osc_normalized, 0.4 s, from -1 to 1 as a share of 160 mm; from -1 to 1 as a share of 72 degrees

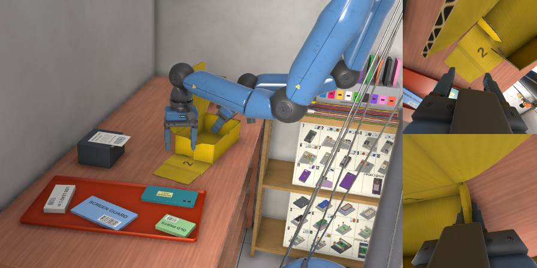R 541 -89 22, 49 0 -87, 1 -100 0, 14. L 516 222 92, 0 0 -100, -80 -60 0, 68. Base. Camera -100 1320 725, 40 -81 -43, -89 -46 4

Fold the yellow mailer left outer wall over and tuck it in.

[0.000, 0.000, 0.000, 0.000, 0.000, 0.000, 0.74, -0.026, 0.295, -0.189, -0.002, 0.002, 0.493, 0.99, 0.002, 0.000, 0.000]
